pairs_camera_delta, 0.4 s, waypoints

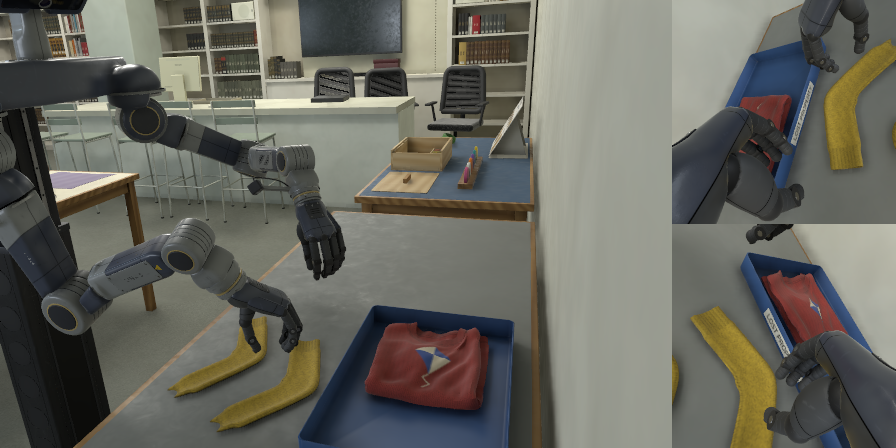R -117 210 931, 5 95 32, 95 -14 29, 33, tips 15 23 124, 21 71 126, 4 71 125, -13 72 122, -27 74 109. L -44 93 1093, 5 94 33, -41 -28 87, 34, tips 15 -22 124, 21 -71 126, 4 -72 125, -12 -72 121, -28 -73 109. Base. Camera 599, -5 -94 -32

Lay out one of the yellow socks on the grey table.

R: position x=-43 y=+59 z=-36 rotation rx=-0.8 ry=-16.6 rz=-5.0 grip=+1 thumb thumb_x=+0 thumb_y=-1 thumb_z=+0 index index_x=+1 index_y=+0 index_z=+0 middle middle_x=+0 middle_y=+0 middle_z=+0 ring ring_x=+0 ring_y=+0 ring_z=+0 little little_x=+0 little_y=+0 little_z=+0 | L: position x=-26 y=+113 z=-39 rotation rx=+1.0 ry=+22.1 rz=+7.4 grip=+1 thumb thumb_x=+0 thumb_y=+0 thumb_z=+0 index index_x=+0 index_y=+0 index_z=+0 middle middle_x=+0 middle_y=+0 middle_z=+0 ring ring_x=+0 ring_y=+0 ring_z=+0 little little_x=+0 little_y=+0 little_z=+0 | base forward=+0 left=+0 turn_left=+0.0
